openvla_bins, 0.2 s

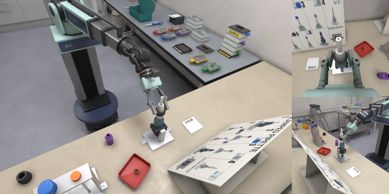R 56 46 626, 35 93 -12, -90 30 -30, 41. Base. Camera 681, 3 -69 -72

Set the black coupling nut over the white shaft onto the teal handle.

128 129 129 128 128 128 82 128 128 128
